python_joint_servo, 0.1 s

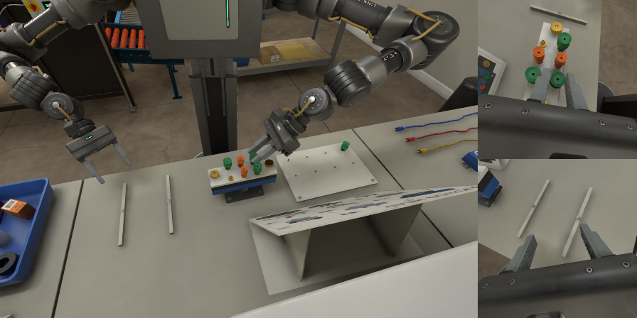R joints 29 65 -49 127 -35 -22 -107, 470 -250 915, 53 55 -65, 71 -71 -1, 72. L joints 76 56 -97 124 -32 -5 -108, 446 146 946, 18 -71 -68, -97 -24 0, 26. Torso joints 767. Camera 867 91 1429, -64 2 -76, 2 100 0
right.servo_j([0.502, 1.141, -0.851, 2.215, -0.603, -0.390, -1.869])
right.gripper.move(0.072)
left.servo_j([1.322, 0.975, -1.689, 2.172, -0.563, -0.092, -1.893])
left.gripper.move(0.026)
torso.move(0.767)

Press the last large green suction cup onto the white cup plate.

right.servo_j([0.501, 1.141, -0.851, 2.215, -0.602, -0.390, -1.869])
left.servo_j([1.348, 0.993, -1.678, 2.197, -0.584, -0.085, -1.863])
